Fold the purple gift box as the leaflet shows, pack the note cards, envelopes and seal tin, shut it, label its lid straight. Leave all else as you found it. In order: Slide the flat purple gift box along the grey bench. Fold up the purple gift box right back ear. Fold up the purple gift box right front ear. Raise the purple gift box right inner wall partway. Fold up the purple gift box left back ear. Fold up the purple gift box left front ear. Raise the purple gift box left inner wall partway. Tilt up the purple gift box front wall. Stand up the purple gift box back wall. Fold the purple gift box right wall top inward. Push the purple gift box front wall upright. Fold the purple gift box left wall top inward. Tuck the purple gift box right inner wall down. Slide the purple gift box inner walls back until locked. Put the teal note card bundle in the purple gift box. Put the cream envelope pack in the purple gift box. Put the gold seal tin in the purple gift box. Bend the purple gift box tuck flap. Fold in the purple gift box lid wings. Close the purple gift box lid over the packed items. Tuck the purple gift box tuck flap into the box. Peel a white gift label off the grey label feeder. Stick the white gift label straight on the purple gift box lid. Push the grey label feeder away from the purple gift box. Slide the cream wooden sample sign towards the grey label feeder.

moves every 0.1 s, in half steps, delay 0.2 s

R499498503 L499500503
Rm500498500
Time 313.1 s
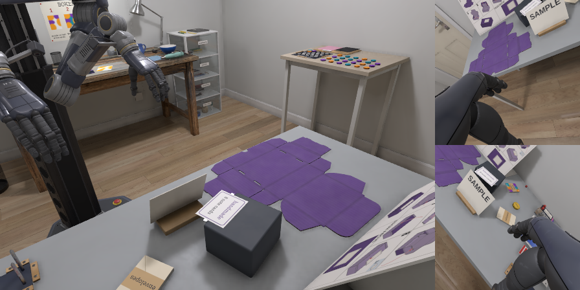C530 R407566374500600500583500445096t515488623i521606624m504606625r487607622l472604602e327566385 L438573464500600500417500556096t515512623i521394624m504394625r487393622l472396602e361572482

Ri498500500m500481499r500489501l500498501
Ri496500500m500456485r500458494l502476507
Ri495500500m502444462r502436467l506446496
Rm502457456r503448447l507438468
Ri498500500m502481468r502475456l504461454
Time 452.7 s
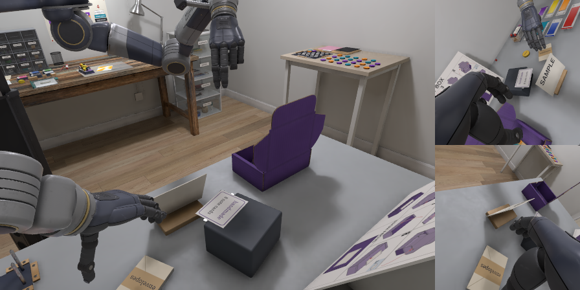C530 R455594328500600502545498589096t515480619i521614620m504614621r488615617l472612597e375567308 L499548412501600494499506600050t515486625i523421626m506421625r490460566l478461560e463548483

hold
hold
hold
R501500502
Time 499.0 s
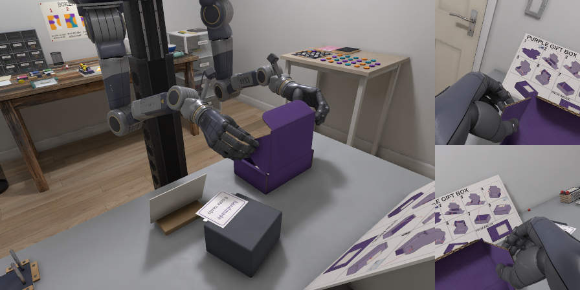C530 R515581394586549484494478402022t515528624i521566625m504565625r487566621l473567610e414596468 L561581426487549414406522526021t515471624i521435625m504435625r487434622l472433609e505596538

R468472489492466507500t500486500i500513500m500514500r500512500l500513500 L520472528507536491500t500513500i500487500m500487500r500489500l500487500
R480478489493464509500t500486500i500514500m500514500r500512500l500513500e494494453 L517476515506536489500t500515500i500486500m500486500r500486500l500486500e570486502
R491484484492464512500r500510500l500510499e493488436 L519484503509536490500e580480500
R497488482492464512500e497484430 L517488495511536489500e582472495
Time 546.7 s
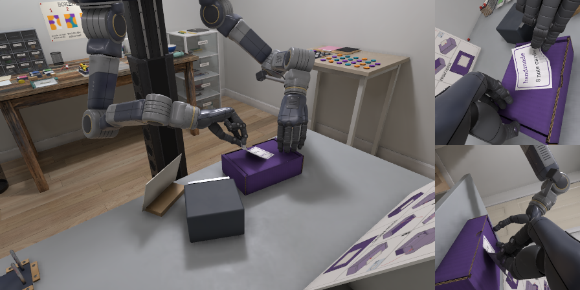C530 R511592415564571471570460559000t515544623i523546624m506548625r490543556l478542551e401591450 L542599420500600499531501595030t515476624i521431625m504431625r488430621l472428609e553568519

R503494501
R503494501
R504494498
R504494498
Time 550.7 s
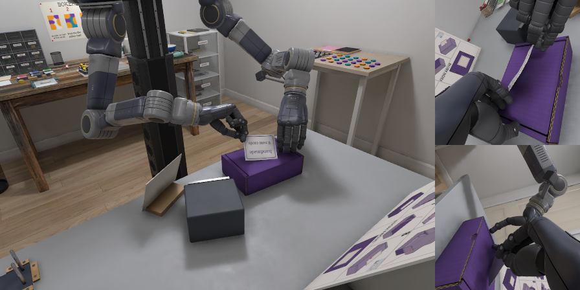C530 R513589415566569471568461562000t517552621i525548625m505542621r490543557l478542551e402590447 L542599420500600499531501595030t515475624i521431625m503430625r488430621l472428609e553568518

R507486501488490498500t502514492r500500501l500499501
R505486502490490497500t504521487i496484492m500494496
R506486504488490498500m500495497r499500500
R506488504488488498500r500500499l500501499
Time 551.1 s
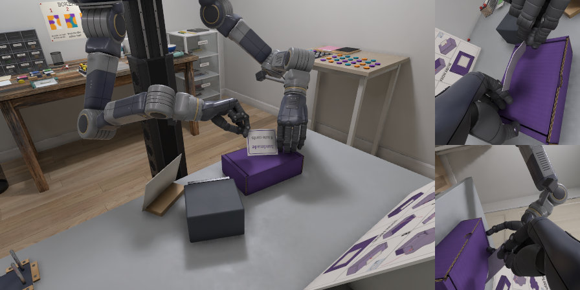C530 R514586415568567470564466569000t514553620i523549625m504541620r490543557l478541552e402588443 L542599420500600499531501595030t515476624i521431625m503430625r488430621l472428609e553568518

R503492503487486499500t504520488m500493496
R502496504482484499500i496484492e497486476
R502496504480482499500t503518489i496485493m499494496
R501498502482482499500t503519489m500493496 Lt498503501
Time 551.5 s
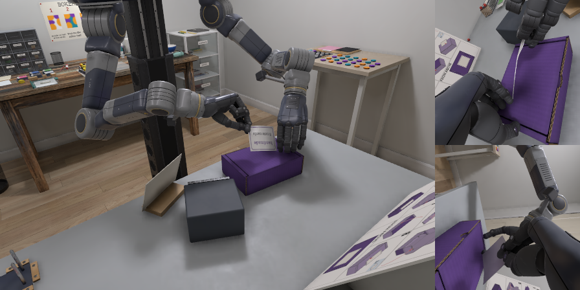C530 R515583415572562471555474579000t516553620i523549625m505542621r490543556l478542551e402585438 L542599420500600499531501595030t515476624i521431625m503430625r488430621l472428609e553568518

R502498504481482497500
R500498504481482497500t502515491i495488494m499495497
R500498504482482499500t503516490i495488494m500494496
R502498504480482499500t502515491m500495497
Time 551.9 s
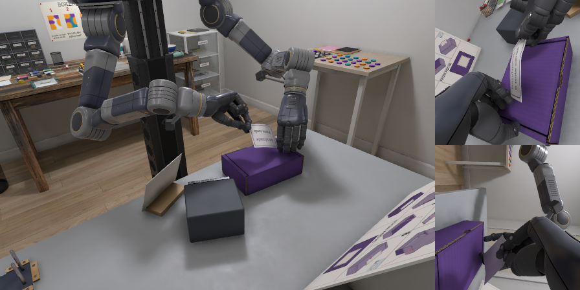C530 R515583416578557473543485589000t516553620i524548625m505542621r490543556l478542551e402583434 L542599420500600499531501595030t515476625i521431625m503430625r488430621l472428609e553568518

R502498506480482499500t502518489i495486493m499493496
R502498506482484499500t503519488i495485493m500493496
R501498502491490499500
Ri497484492
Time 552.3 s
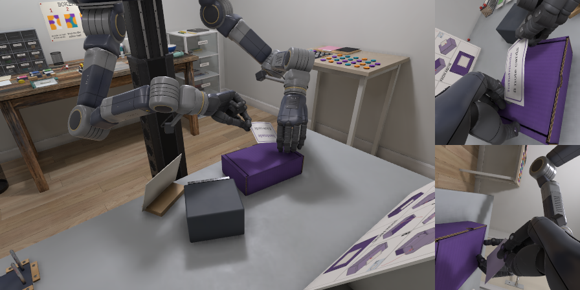C530 R515582417581553475532496595000t515554620i522549625m505542621r490543556l478542551e403581431 L542599420500600499531501595030t515476625i521431625m503430625r488430621l472428609e553568518

R500500500500500500500
Lt499502501
R501500502498500501500
R500502500489496505500
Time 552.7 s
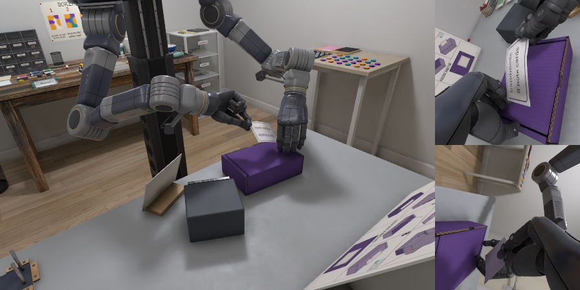C530 R515582417582552476529499596000t515554620i523548625m505542621r490543556l478542551e403580430 L542599420500600499531501595030t515476625i521431625m503430625r488430621l472428609e553568518

R501502497477494507500
R500502496471494508500
R500500496471494508500
R498500496473494509500
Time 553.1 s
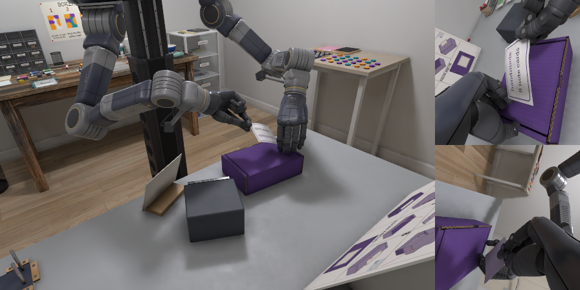C530 R515582417581552472526511596000t515554620i523548625m505542621r490543556l478542551e403579428 L542599420500600499531501595030t515476625i521431625m503430625r488430621l472428609e553568518

R499502498473492509500
R500502496471492509500
R500502496471494509500e501476476 Lt500502500
R499500498473494509500
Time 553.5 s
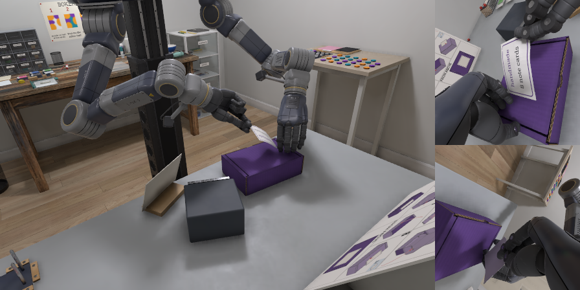C530 R515582416579550466519533592000t515554620i523548625m505542621r490543556l478542551e404575424 L542599420500600499531501595030t515476625i521431625m503430625r488430621l472428609e553568518

R499502498473492509500
R499502498473492509500
R498502496473494509500
R499500498484496504500
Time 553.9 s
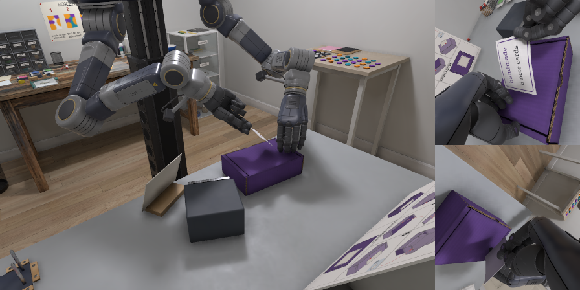C530 R515583415578547460512553584000t515554620i523548625m505542621r490543556l478542551e404571420 L542599420500600499531501595030t515476624i521431625m503430625r488430621l472428609e553568518

hold
R500500500500500500500
hold
R500502500
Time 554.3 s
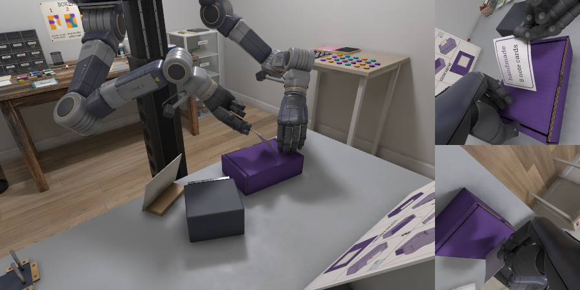C530 R515582414578545457508561579000t515554620i523548625m505542621r490543556l478542551e405568418 L542599420500600499531501595030t515476624i521431625m503430625r488430621l472428609e553568519

R500508500500498500500
R497516497
R496518495500498500500
R496518495500496500500
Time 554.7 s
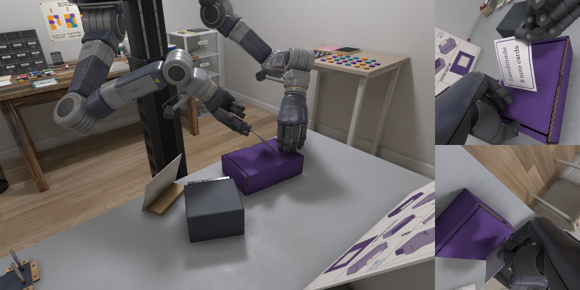C530 R514584414578545458508561579000t515554620i523548625m505542621r490543556l478542551e404569418 L542599420500600499531501595030t515476624i521431625m503430625r488430621l472428609e553568519

R494516496
R492514497 Lt499502500
R490512497
R491510495
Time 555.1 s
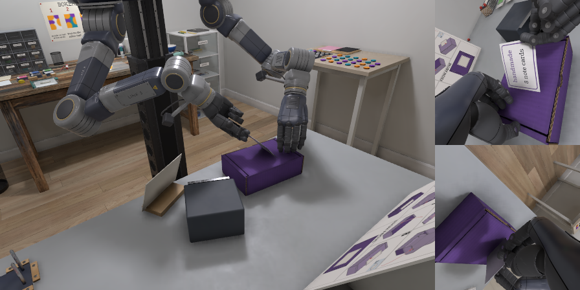C530 R513587413579545459506561579000t515554620i523548625m505542621r490543556l478542551e403570420 L542599420500600499531501595030t515476624i521431625m503430625r488430621l472428609e553568519

R492510497 Lt499502501m501500500
R492512497
R492512497
R494510496
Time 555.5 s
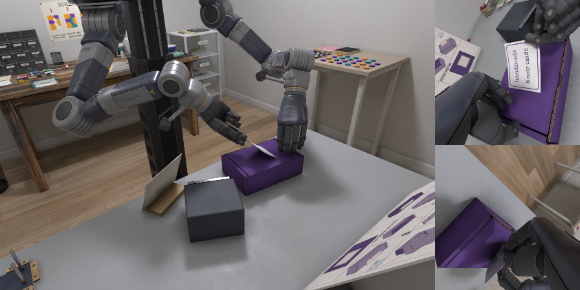C530 R511590412579545459506561579000t515554620i523548625m505542621r490543556l478542551e400572422 L542599420500600499531501595030t515476624i521431625m504431625r488430621l472428609e553568519

R497506499
Lt499502501
hold
hold
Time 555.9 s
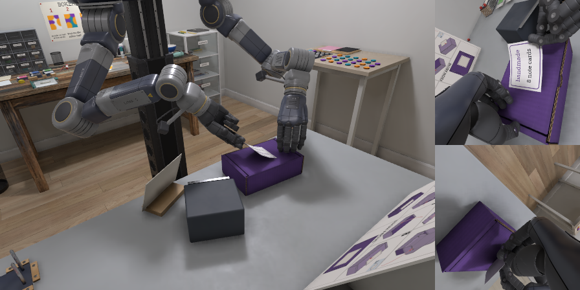C530 R510592411579545459506561579000t515554620i523548625m505542621r490543556l478542551e400573423 L542599420500600499531501595030t515476624i521431625m504431625r488430621l472428609e553568519

R497506499
R497512497 Lt499502501
R496514495
R497514497
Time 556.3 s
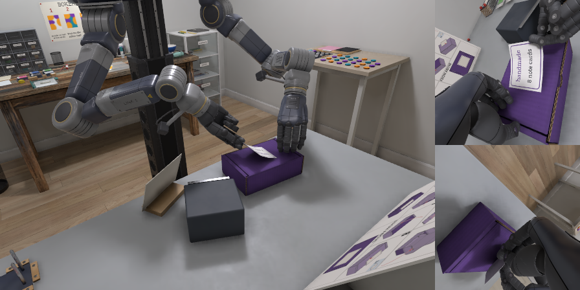C530 R510593411579545459506561579000t515554620i523548625m505542621r490543556l478542551e399574424 L542599420500600499531501595030t515476624i521431625m504431625r488430621l472428609e553568519

R496514500 Lt499502501
R496512500
R497508499
Lt499502501
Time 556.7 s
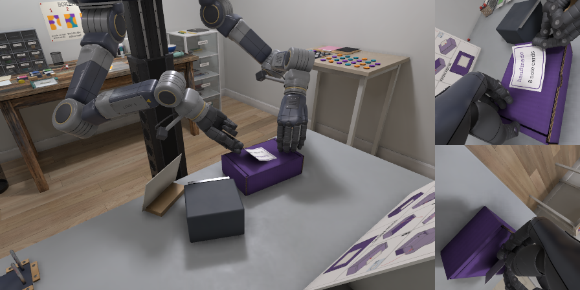C530 R509596411579545459506561579000t515554620i523548625m505542621r490543556l478542551e398575425 L542599420500600499531501595030t515476624i521431625m504431625r488430621l472428609e553568518

hold
hold
L499498503
L496478502
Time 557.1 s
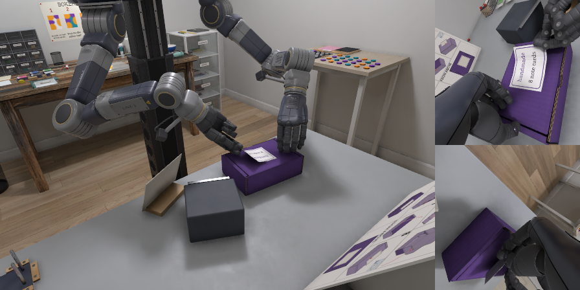C530 R509596411579545459506561579000t515554620i523548625m505542621r490543556l478542551e398575425 L542599420500600499531501595030t515476625i521431625m504431625r488430621l472428609e553568518

L482470492
L460476486t501499499
L446488479e496492474
L440496475500498500500e492492471
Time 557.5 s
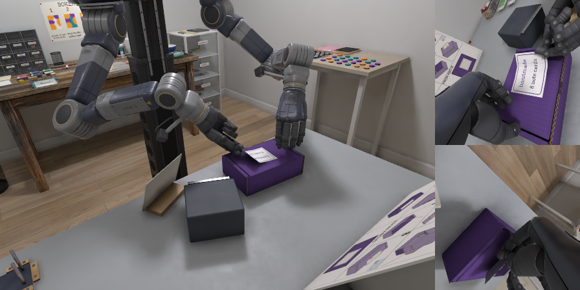C530 R509596410579545459506561579000t515554620i523548625m505542621r490543556l478542551e398575425 L538595418499600499531501595032t514477625i521431625m504431625r488430621l472428609e553567516

R501502502 L447504476e489498472
L458508481e489502479
R502502504 L475514491
R502502504 L491518499
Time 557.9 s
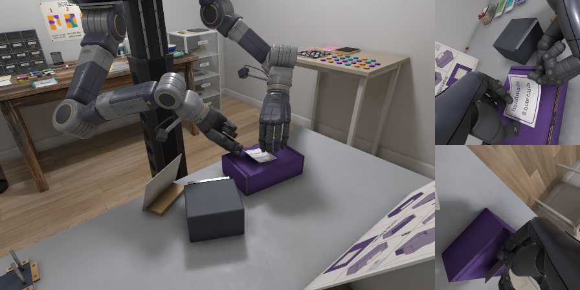C530 R509596410579545459506561579000t515554620i523548625m505542621r490543556l478542551e398575425 L528595413500600499530501595030t515476624i521431625m504431625r488430621l472428609e552566511

R502502504 L499522503
L499522503
R501498502 L501520502
L502520504i500499501
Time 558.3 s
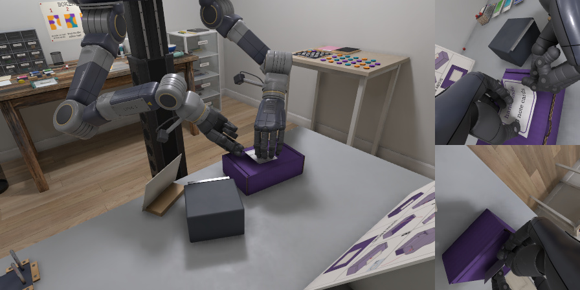C530 R509597411579546459506561579000t515554619i523549625m505542621r490543556l478542551e398575426 L526599412499600498530502595030t515476624i521432625m504431625r488430621l472428609e550568511

Lt500499500
Lt500498500i500497501
L502520504502500499500t500493499i500501500m500501500
Lt501489498i500503500m500503500
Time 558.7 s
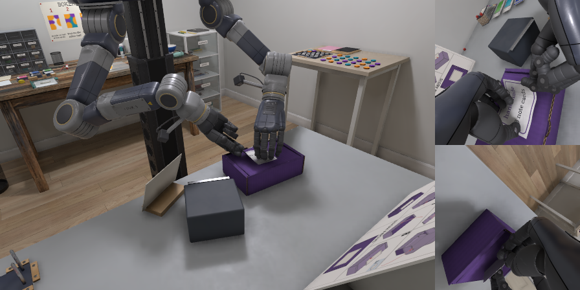C530 R509597411579546459506561579000t515554619i523549625m505542621r490543556l478542551e398575425 L525599412499600498530502595030t515477624i521432625m504431625r488430621l472428609e550568511

R500500500500500500500 Lt501487497m500503499
Li500504499
Rm500493495 Lt500492498r500506500l500506500
Lt500496499r499500500l501500500
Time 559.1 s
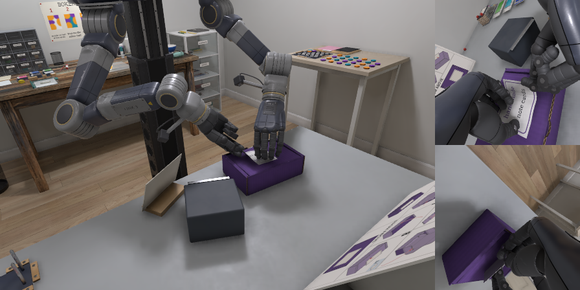C530 R509598411579546459506561579000t515554619i523549625m505542621r490543556l478542551e398575425 L526599412499600497530503595024t516471623i521432625m504433625r488430621l472428609e550569511

Lt500499500r500499500
Rt503512493i497489495m500496497r500500501l501499501 Lt500503501i500500501m500499501l500497500
R499494503t501495501i500502500m501507502r500497503l501498504 Lt499504502i500499501
R498494501499500498500t499480504i502511501m500515504r500498506l500499505 Lt499506502i500498501m500498501
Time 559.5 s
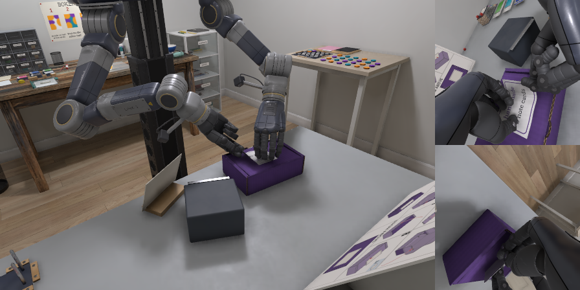C530 R509598410579546459506561579000t516555619i523549625m505543621r490543556l478542551e398575425 L526600412499600497530503595016t516466622i521435624m504434624r488431622l473429609e550569511

R498496501t497477504i503513503m500517505l501498507 Lt499507502
Rm501521506r500500503l500499505 Li500497501
Rt497478505i502508502m500520506r500500502l501499503
Rt497484504i501506501m501507502r500500502 Lt498507501
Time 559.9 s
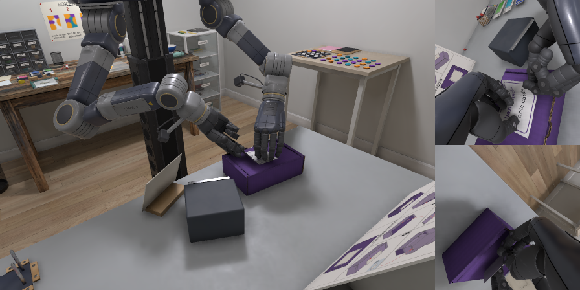C530 R510597411579545459506561579000t516546620i526558627m505554623r490540562l479539557e398575425 L526599412499600497530503595019t517467623i521434624m504433625r488430622l472429609e550569511

Rt498483504i500507500m500499500r500500502
Rt499488504i499506499m500495499r500500502l500500501
Rt501499501i498502498m500496499r500500502 Li500497501
Rt501504500i498501498
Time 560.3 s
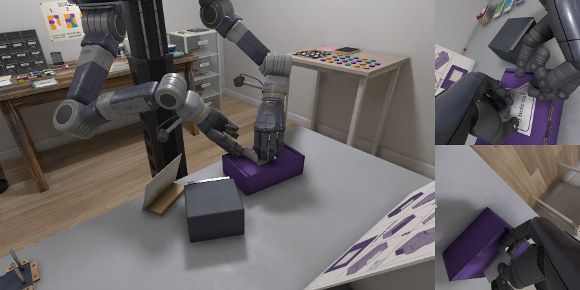C530 R509597410579545458507561579019t513529624i526562627m506565626r490540564l479539559e398575425 L525600412499600497530503595021t516470623i521434624m504433624r488430622l472429609e550569511

R500500500
Rt501503500i499499500 Lt499503501i500498501
Rt501500500m501500499
R499498498i500499501 Lt499502501
